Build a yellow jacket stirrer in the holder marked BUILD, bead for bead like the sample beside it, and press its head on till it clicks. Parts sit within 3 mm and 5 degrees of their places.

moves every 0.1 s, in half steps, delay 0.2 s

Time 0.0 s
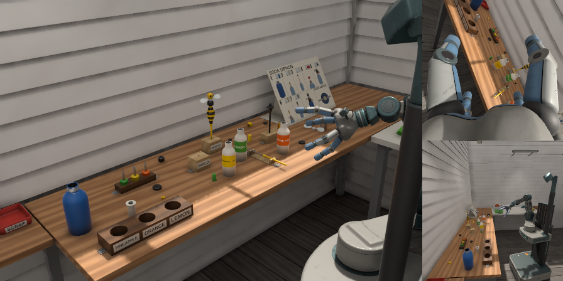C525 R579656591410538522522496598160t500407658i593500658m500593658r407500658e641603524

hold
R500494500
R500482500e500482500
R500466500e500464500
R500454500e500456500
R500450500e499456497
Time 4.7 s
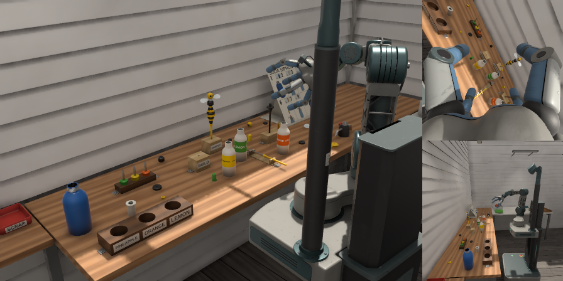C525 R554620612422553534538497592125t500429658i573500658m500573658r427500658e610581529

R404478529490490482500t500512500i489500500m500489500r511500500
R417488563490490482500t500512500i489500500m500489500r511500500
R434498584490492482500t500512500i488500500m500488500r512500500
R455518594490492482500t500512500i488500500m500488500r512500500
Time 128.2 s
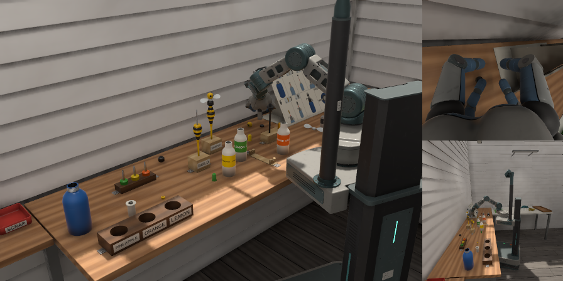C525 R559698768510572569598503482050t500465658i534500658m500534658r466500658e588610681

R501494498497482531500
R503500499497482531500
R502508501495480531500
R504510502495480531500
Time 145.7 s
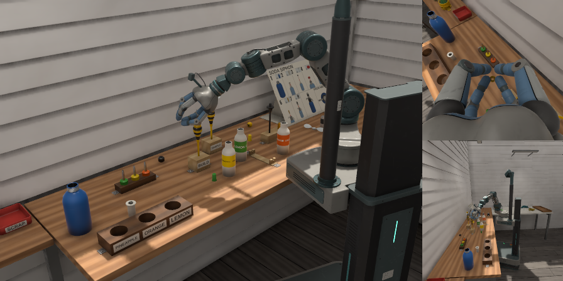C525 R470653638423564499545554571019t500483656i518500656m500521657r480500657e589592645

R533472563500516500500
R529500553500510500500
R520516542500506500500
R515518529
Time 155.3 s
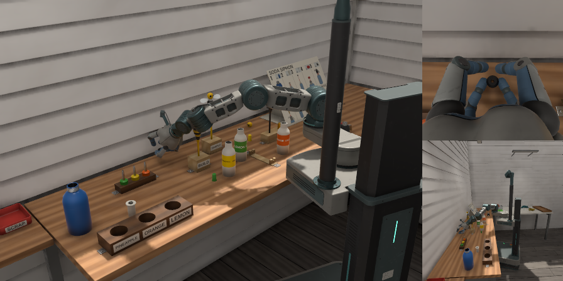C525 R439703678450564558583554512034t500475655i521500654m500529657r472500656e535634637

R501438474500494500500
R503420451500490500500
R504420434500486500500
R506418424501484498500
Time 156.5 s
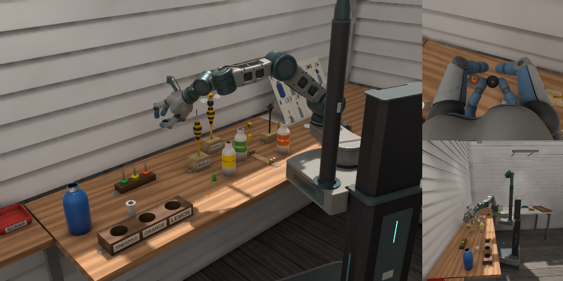C525 R451656648435564540576554537034t500475655i521500654m500529657r472500656e558606632

R572428530500482500500
R564456562501482498500
R558484581499484497500
R553508563498488499500
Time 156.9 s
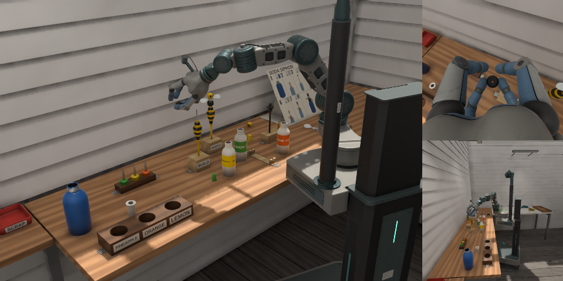C525 R465640650429564531570554547034t500475655i521500654m500528657r472500656e578595638

R550520529498492499500
R543522502
R532520492
R518512495500500500500
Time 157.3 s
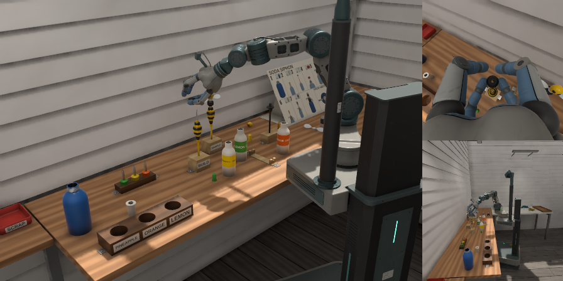C525 R477642661428564525566554552034t500475655i521500654m500528657r472500656e593590646

R507504499
hold
hold
R498506499
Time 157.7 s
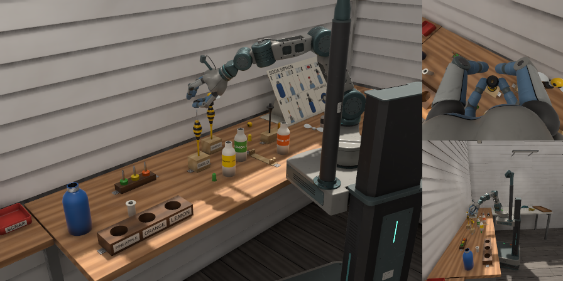C525 R480644660428564525566554552034t500475655i521500654m500528657r472500656e597589645

R497510501
R497512501
R500510500
R501508498
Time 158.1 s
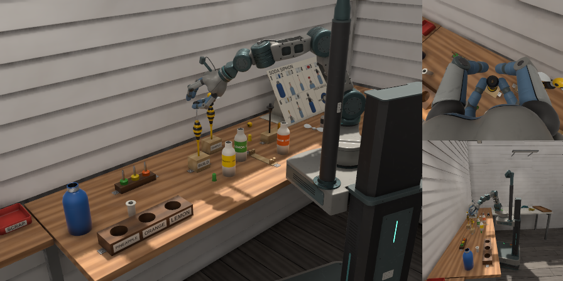C525 R479645660428564525566554552034t500475655i521500654m500528657r472500656e597589645

R500508500
R500510500
R500514500
R500522500
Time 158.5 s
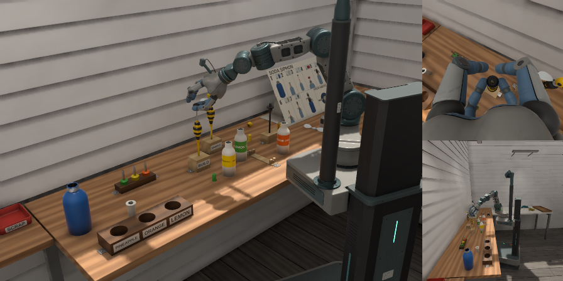C525 R479647660428564525566554552034t500475655i521500654m500528657r472500656e596590645

R500528500
R500530500e495512496
R500530500
R502526501
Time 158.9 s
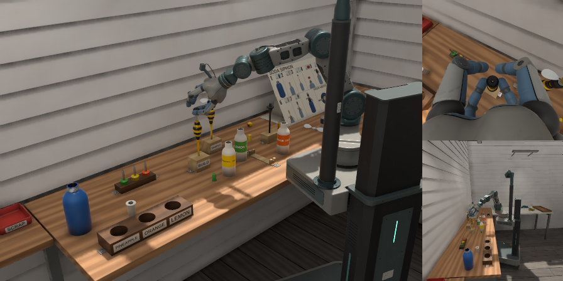C525 R479652660428564525566554552034t500475655i521500654m500528657r472500656e595590645

R502522501
R500512500
hold
hold
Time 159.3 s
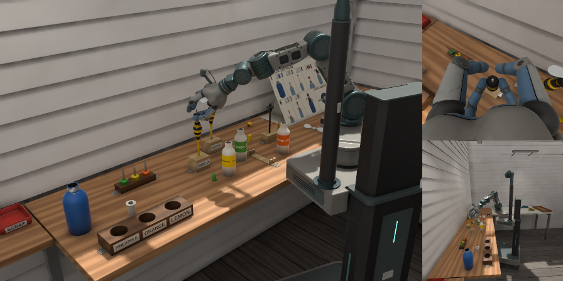C525 R480658660428564525566554552034t500475655i521500654m500528657r472500656e594592644

R497496501r507500498
R495492502t500497500i504500501m500496498r503500498
Rt500492502i511500503m500503500r497500500
Rt500489502i515500503m500507501r493500501
R500498500m500508501r493500501
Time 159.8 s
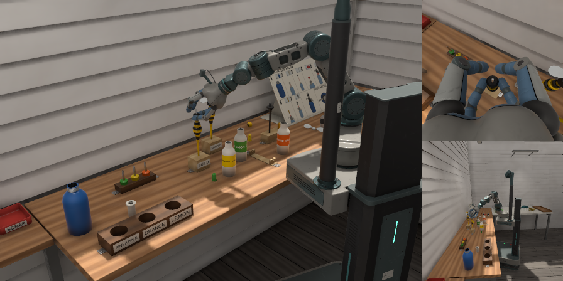C525 R479657660428564525566554552035t500475655i521500654m500529657r471500657e594592644

Rr494500501
Rm500503500r497500500
Rr499500500
R508494497
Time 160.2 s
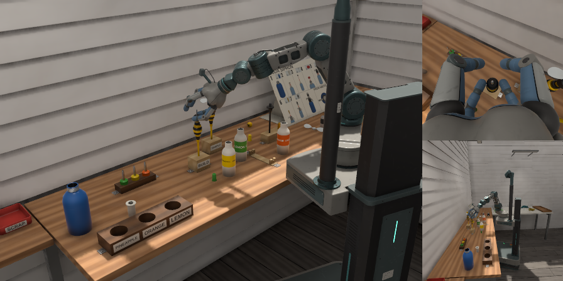C525 R479657660428564525566554552052t500464657i535500657m500536657r465500657e594592645

R531474490
R557460491500502500500
R579468514500508500500
R588486539497514501500t500491500i509500500m500508500r492500500
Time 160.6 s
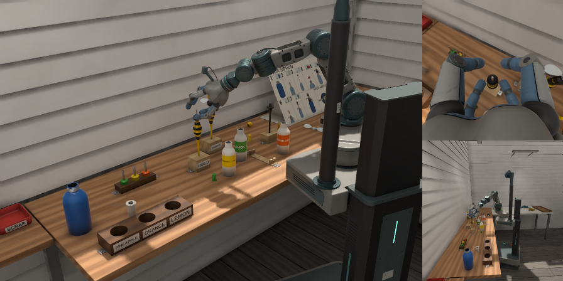C525 R483653659428564525566554552054t500464657i536500657m500537657r463500657e597591644

R591498556496518500500t500487500i514500500m500513500r487500500
R593502562496518500500t500488500
R593504562496520500500
R590506563497522501500i503500500
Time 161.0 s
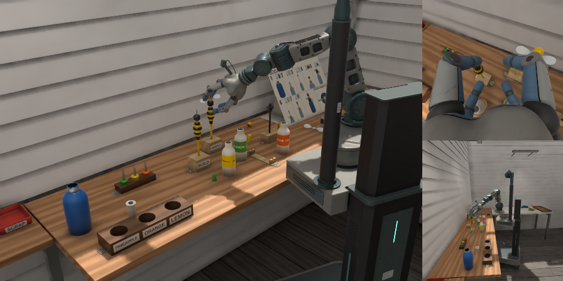C525 R502650667430564531570556544071t500454657i545500657m500545657r455500657e613586644

R588506562497522501500
R589508564496522500500
R589506564496524500500
R589508564496524500500
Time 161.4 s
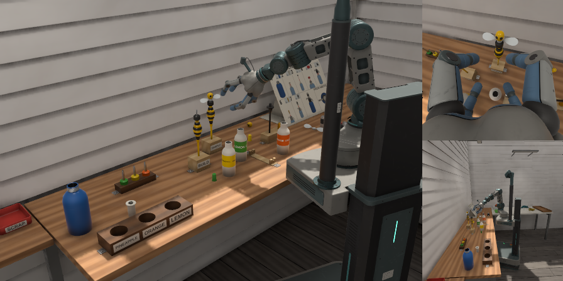C525 R521651681434564540575558531080t500451657i549500657m500549657r451500657e628583643

R588508564496526500500
R588508564496526500500
R588510564496526500500
R588514564497526501500
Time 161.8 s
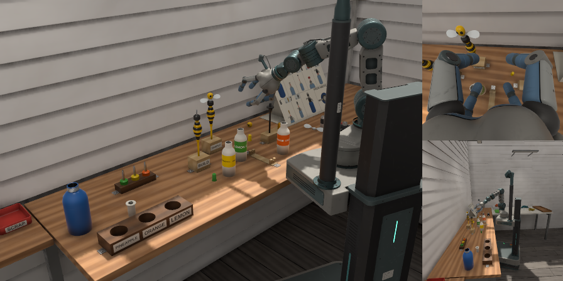C525 R541653695442565549579559515080t500451657i549500657m500549657r451500657e639582640

R588516564497526503500
R588518564495526502500
R588520564496526500500
R586524563496526500500
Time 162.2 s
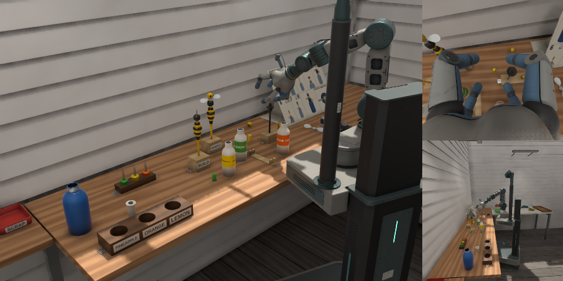C525 R560656709451566558579561498080t500451657i549500657m500549657r451500657e645582637

R585528560497526501500
R585532560497526503500
R585536560495526502500
R580542560496524500500
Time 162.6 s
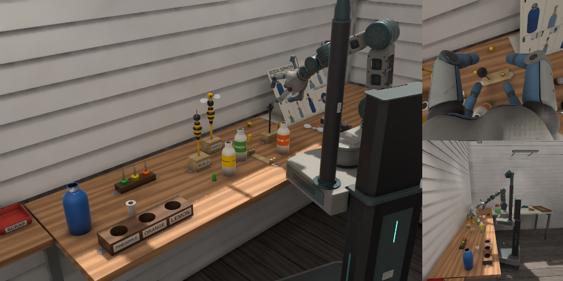C525 R579662722462567564577561481080t500451657i549500657m500549657r451500657e647582636

R578548560497522501500
R576554554497522501500
R575558553497522501500
R573562553497522501500
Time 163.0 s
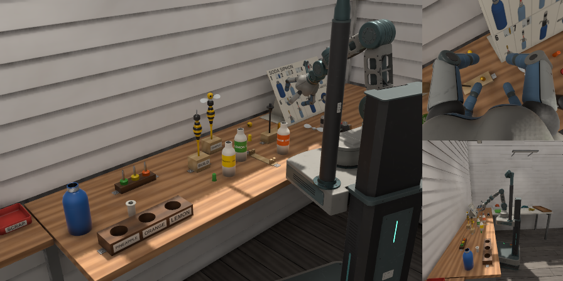C525 R597671735473569567571562466080t500451657i549500657m500549657r451500657e645583641

R573564553497520501500
R566564547497518501500e496530557
R552564536497514501500e498534554
R533560524500510500500
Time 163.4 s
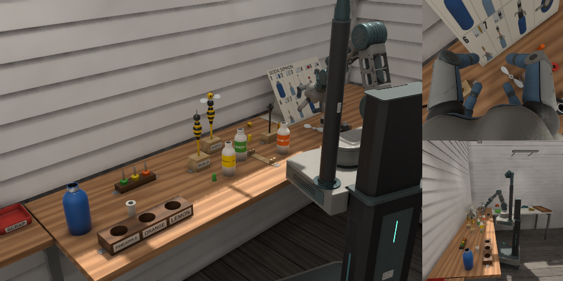C525 R613685747482570569564561454080t500451657i549500657m500549657r451500657e642587653

R515550511500506500500
R504540502
R499520497
R498506499
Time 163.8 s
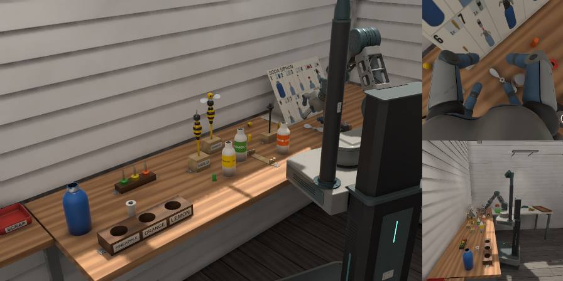C525 R619697751486571569561561449080t500451657i549500657m500549657r451500657e641593663

hold
hold
R492510512
R487522523
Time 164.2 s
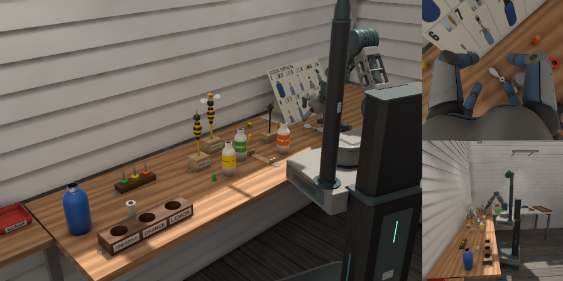C525 R619699751487571569561561449080t500451657i549500657m500549657r451500657e640594665

R484530526
R488528521
R492522514
R495518506
